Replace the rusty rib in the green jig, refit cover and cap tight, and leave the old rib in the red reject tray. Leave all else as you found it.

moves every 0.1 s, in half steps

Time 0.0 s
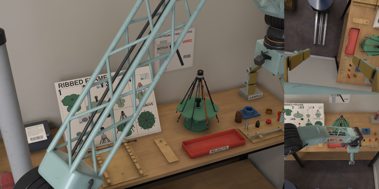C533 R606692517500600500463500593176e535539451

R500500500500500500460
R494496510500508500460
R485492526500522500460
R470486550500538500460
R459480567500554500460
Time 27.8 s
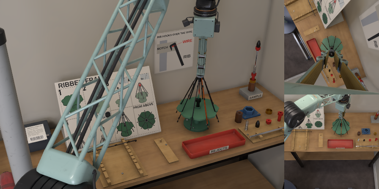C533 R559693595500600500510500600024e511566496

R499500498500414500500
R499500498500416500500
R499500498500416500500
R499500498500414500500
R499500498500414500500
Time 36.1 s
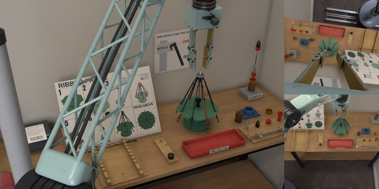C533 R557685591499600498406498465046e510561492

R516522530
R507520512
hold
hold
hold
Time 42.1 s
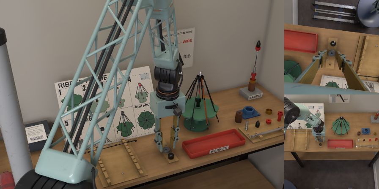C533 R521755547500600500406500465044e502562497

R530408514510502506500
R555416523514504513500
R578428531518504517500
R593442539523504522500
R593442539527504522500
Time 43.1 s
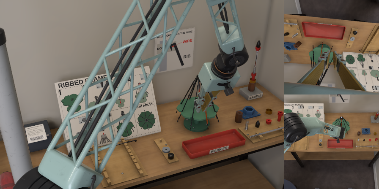C533 R559718563479589541406493467014e530551470

R560472574539496502500
R528496574529496498500
R503510557517496498500
R493510533
hold
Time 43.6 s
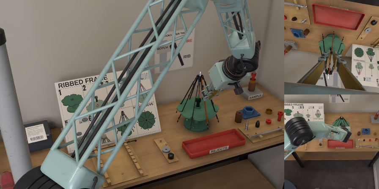C533 R566716577477580556407499463014e536558472

hold
hold
hold
hold
R497504511
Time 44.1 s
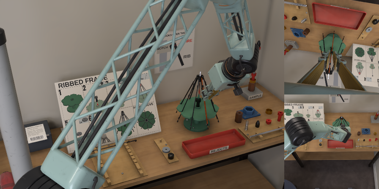C533 R566716577478579557407500463014e536557472

R494508519
R492512523
R492510518
R495506512
R498502505
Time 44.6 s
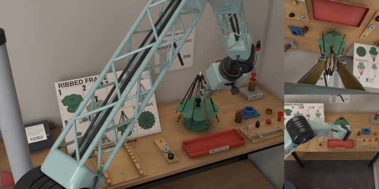C533 R564718582477579557407500463014e536560475

hold
R500500500500500500486
hold
R500500500
hold
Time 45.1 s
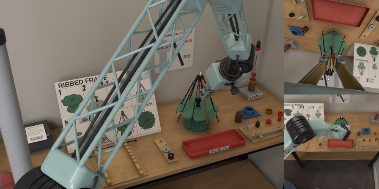C533 R564718582477579557407500463005e536560475

hold
hold
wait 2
R500490500
R502480499
R504468491
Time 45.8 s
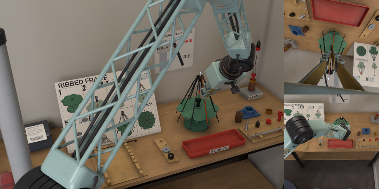C533 R564716582478579557407500464004e535559475

R509464479499502503500
R517466464494510514500
R522478456487520527500
R523504463478526539500
R520524474472530545500
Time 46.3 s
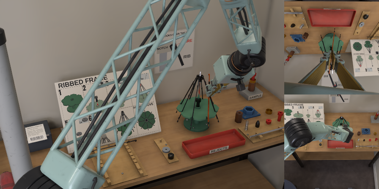C533 R568709574474579555404487474004e538555469

R517538482467530545500
R517540484465532541500
R518538483463532538500
R517536484461532532500
R517538484456532528500
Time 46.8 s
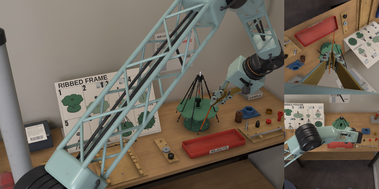C533 R573719569457581539416448515004e549570473

R517538484454532525500
R517538484451532519500
R516538483449532516500
R515538485447534510500
R517538484444536505500
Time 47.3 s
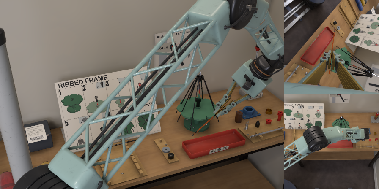C533 R577728565451585516436452560004e553587481

R517538484443536499500
R517540484443536494500
R513546486447534490500
R511550487453530489500
R507552492466520491500
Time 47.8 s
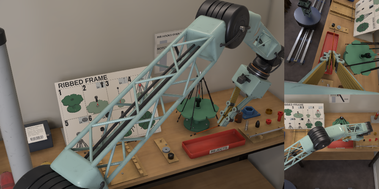C533 R582738560454588490460490591004e553605491

R504548495479512495500
R500532500492504498500
hold
R500500500501500497500
R500500500
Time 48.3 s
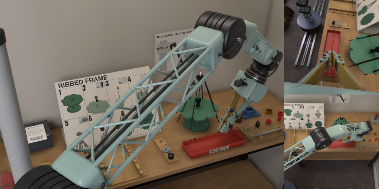C533 R582745560456588484465500594004e553613494

hold
hold
R504522498
R505544497500502500500
R505558497
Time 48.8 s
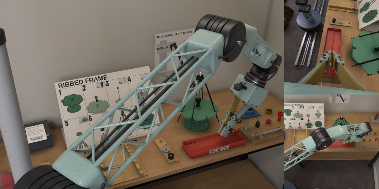C533 R583749560456588483465500594004e554616495

R504554500
R503540501
R500528500502502499510
R500510500502502499507
hold
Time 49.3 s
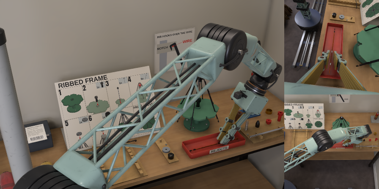C533 R583759560455588484467500594016e556623496

R498500501
hold
hold
hold
R505472502
